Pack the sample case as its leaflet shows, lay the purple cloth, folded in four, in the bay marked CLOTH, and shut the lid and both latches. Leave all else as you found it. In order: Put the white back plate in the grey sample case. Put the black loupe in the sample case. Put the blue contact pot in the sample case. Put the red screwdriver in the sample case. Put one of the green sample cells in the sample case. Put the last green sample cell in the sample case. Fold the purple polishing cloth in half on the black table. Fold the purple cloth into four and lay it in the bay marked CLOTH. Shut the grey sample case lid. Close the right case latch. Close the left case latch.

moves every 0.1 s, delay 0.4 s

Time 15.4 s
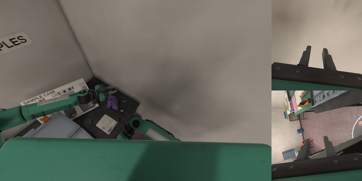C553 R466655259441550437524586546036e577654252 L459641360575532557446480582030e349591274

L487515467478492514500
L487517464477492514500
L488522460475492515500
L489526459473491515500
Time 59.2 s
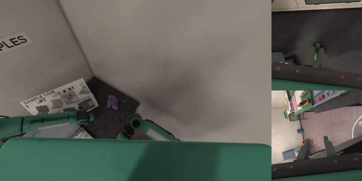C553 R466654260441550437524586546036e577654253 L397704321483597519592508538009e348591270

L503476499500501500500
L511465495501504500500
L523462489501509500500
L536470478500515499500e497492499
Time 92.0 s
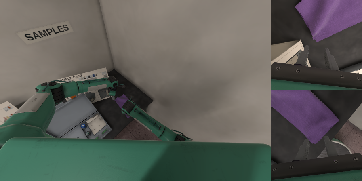C553 R486692334499597523600502494040e561651267 L446691375488599497507498400040e392597318

R506499508495526506500 L510498506502476496500
R505499506497520504500 L507498505502482498500
R503499502498511503500 L505499501501490499500
R502499500 L503499500500496499500
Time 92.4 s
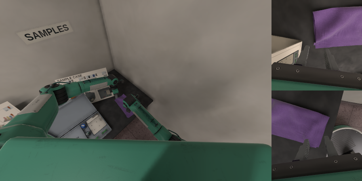C553 R489691338500599510587505451040e552651265 L450692378498600493547495412040e394600317

hold
hold
hold
hold
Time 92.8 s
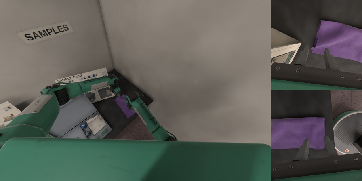C553 R490691341496600504569506428040e547651263 L453692380504600495568494427040e395601317

hold
R502499499 L501498498
hold
L501499499
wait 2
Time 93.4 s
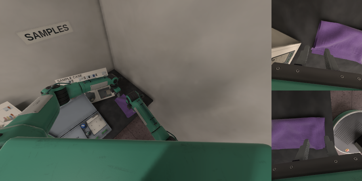C553 R491691341496600505569506428040e547651263 L453692380504600495569493428040e395601317

R502507497500502500503 L505506500500502500503
R503515495500505500500 L509514501500505500500
R504521494500506500500 L512520502500506500500
R503521494500506500500 L513521502501506500500
R503520495500504500500e502502496 L509519501501504501500
R502515497e503501500 L504515500
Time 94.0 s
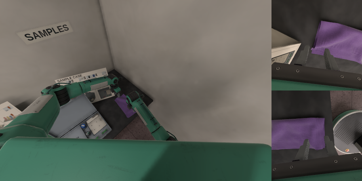C553 R491692341496600505568506427043e547651263 L454693380504600495568493427041e396602317

R501513499 L502513499500501500500
R500512499 L501512499
R500507499 L501507499
hold
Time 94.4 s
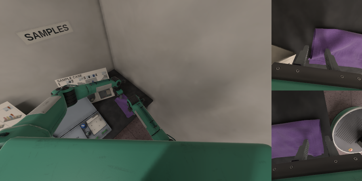C553 R492701339496600504562506422043e547652259 L458701381504600495562494422043e403606318

R501502500
hold
L501506499
L501505499
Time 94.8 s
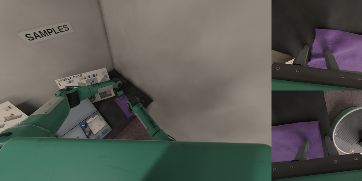C553 R492706339497600505562506422042e547653260 L458705383503600496562494421042e406608319

R501503501501501500460 L502503499499500499460
R499503503501501500460 L503503497499500499460
R496502507501500501466 L506503494499500499460
R494502508 L507503491499501499490
R493505507 L505504490499500500495
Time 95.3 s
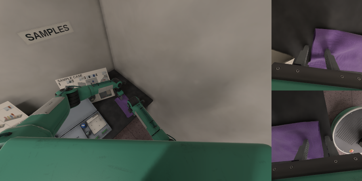C553 R492706340496600504562506422043e547653261 L458705383503600496562495422042e406608319

R493505503 L505503491
R495503501
R497503501 L502504495
R498502501 L502503495
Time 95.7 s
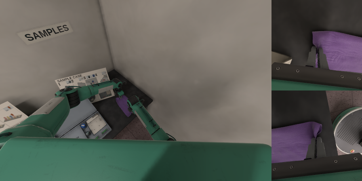C553 R491705342497600505562506422002e546652262 L460705381504600496562495421011e405608318

R497496501501500501500 L503497494498500499500
R497488502502500502500 L503489494497500498500e496494502
R497479503504500503500 L503478495496500497500
R498472503505500504500 L503470495496500497500
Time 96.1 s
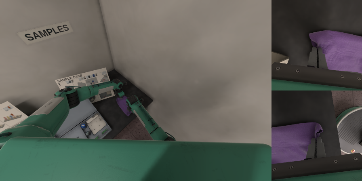C553 R490705343497600505562506422002e545651263 L461705380503600496562495422002e405608318

R498471502505500504500 L505470494496500497500
R498474502504500503500 L504474495496500497500
R499485501 L502484497497500498500
R500494501501500501500
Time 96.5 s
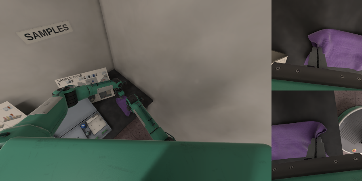C553 R489701343494600507562509422002e545651262 L462700377506600492562490422002e403606317

hold
hold
hold
R504492499501494500500 L499492493500494499500
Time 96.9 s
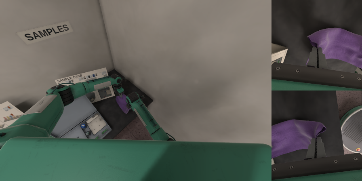C553 R488691345490599513561516423002e545652261 L463690376510599487561484422002e399603318

R509483500502488500500e516499509 L497484488499488498500
R513474501503482501500 L494476482499482497500
R515470502503477501500 L494472478499478496500
R515470503503475500500 L494472475500475497500e464490483
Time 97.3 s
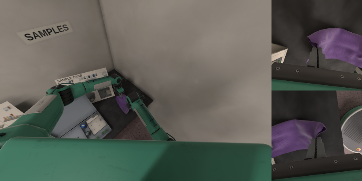C553 R488691345490599513561517423002e545652261 L463690376510599487561484422002e399603318

R514474504503474500500 L495474474501474498500
R513477505503474500500 L496477473502473498500
R512479506502474499500 L498479472502474499500
R510480506502474499500 L500480472502474499500
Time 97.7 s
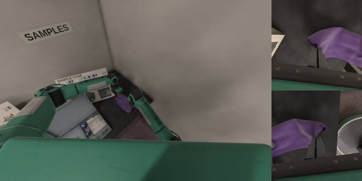C553 R492682345486598514578520440002e554652265 L461682369517598490577481439002e387601313

R508482506502475499500 L501482473502475499500
R506486505502479500500 L501486477501479500500
R505489504502484500500 L502489481501484500500
R503494502501491500500 L502494489500491500500
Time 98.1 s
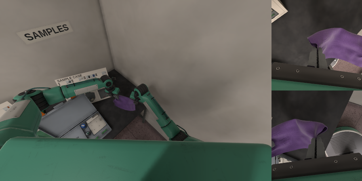C553 R497672348482598511594521474002e563649273 L459672359521598500594479471002e374597305

L501497496500496500500
hold
hold
hold
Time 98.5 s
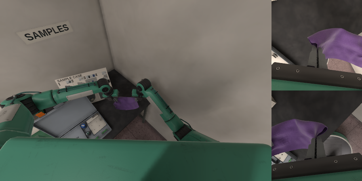C553 R500666350479597508598521504002e569645280 L459666349521597508598479500002e368597299

B499501503
B498502512
B496503525
B493504538
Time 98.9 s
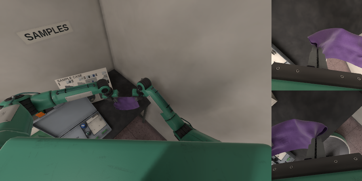C553 R500666351479597508598521507002e569645281 L459666349521597509598479503002e367597298

B490506549
R500498498 B489508558
L500499498 B488509567
B486509573
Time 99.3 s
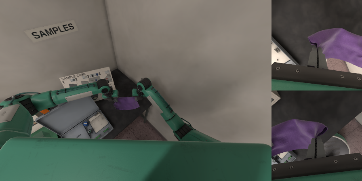C553 R500666350479597508598521507002e570645279 L459666348521597509598479503002e368597300

B485509577
B484509581
B485509579
B485510577
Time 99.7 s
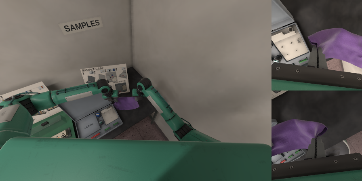C553 R500665351479597508598521507002e571645279 L459666348521597509598479503002e370597302

B486509574
B488508568
B489507559
B491507549
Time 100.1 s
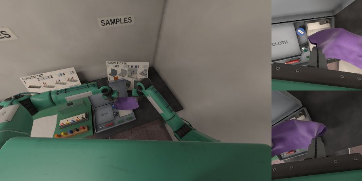C553 R500665351479597508598520507002e572645279 L459666349521597509598479503002e370597303

B493505538
B496503525
B498501512
hold
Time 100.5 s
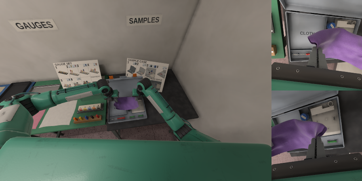C553 R500665351479598508598520507002e571645280 L459666349521597509598479503002e370597301

hold
hold
hold
hold
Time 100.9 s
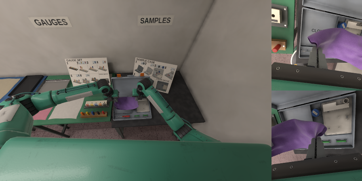C553 R500665351479597508598520507002e570645281 L459666349521597509598479503002e368597299

R501499499 L501499499
hold
R499502500 L499499500
R492509502 L494500502500500501500
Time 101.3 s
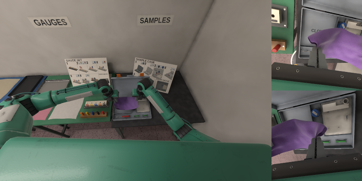C553 R500665351479597508598521507002e569645281 L459666349521597509598479503002e367597298

R484516504500499501500 L488500504500499502500
R477522506 L483501506500499503500
R474526508500499502500 L479501508
R472528508 L479502509500500503500
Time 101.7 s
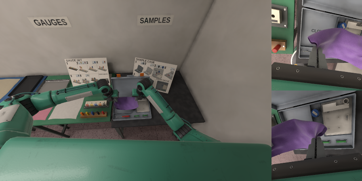C553 R499666351479597508598521507002e569645281 L458666349521597509598479503002e367597298

R474529508501499502500 L480502508500499503500
R475528507501499503500 L482503507500499504500
R480527505500499505500 L486504505501499504500
R486526503500499507500 L493506503501499505500
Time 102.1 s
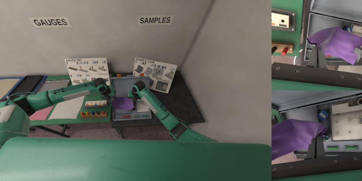C553 R490676354477597507597522508002e563645281 L451666352518598509598482504002e365595297

R490525501500499508500 L499508501500500505500
R493523500500499509500 L503511500499500505500
R493519499500499508500 L503515499500499505500
R492514498500500506500 L504521499500499506500
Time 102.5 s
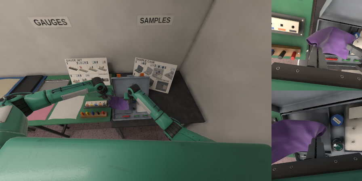C553 R480689357473596506596527509002e556644282 L444668355512599510599487505002e364594296

R490509498500500505500 L503523499500500505500e513508509
R491506498500499504500 L503521499500500504500
R494504499500500503518 L502515499500500503500
R497502499500500501500 L503507498
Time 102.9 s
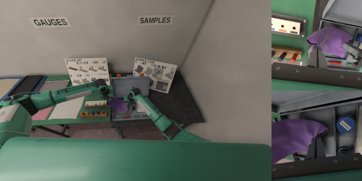C553 R476698357462592505592538510002e554646280 L444674355505599509600494506002e367596298

L501501499
hold
R505497499501500499500
R512494500501500497500
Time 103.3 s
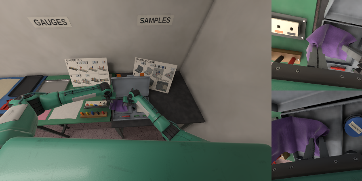C553 R473701357457590505590542510020e552646279 L445683355500600508600500506002e371600300

R517487500501501494500
R516478500502501491500
R515470499504500490500
R519465496506497489500
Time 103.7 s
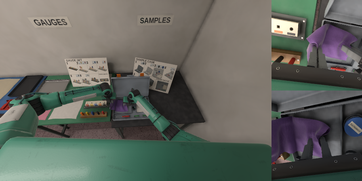C553 R474701357459591506591541510020e552646279 L445683356500600509600500506002e372600301

R527466494507492489500
R535471492507488491500
R536478491506486494500
R530484491504488496500
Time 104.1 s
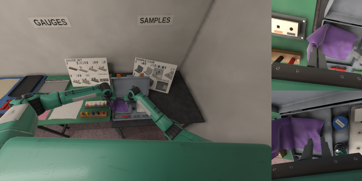C553 R480691357470595510595529512020e555646280 L445683356500600509600500506002e372600301

R519490494502492497500
R509495497
hold
R501499499500500500500
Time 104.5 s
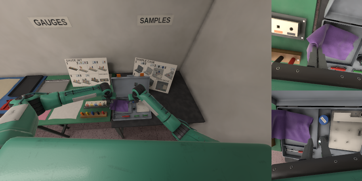C553 R493680354479597515594516530020e567645280 L445683356500600509600500506002e372600301

hold
R505499497501499500480 L505499499500499502500
R514499494502496500500 L514501499500499506500
R527498489503493499500e529498494 L524503500500499510500
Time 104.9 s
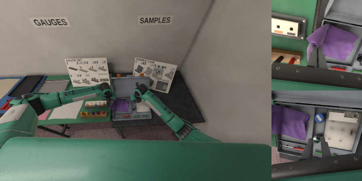C553 R497678353480597515593514534020e572645280 L445683356500600509600500506002e372600301

R540498485504490499500 L531504500500499512500
R548497482505487498500 L532505500499499513500
R553497479505486498500 L530506500499499513500
R553497478505485499500 L526509499500499513500
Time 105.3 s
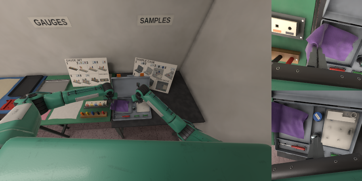C553 R501678352480597516592513538000e575645279 L449683356495600508600504506002e375601303

R554497478506485499500 L523510499500499512500
R552497479506486499500 L520512499499500511500
R548497481505487500500 L519513500499500511500
R540497484504489500500 L518515499500499511500e542507509
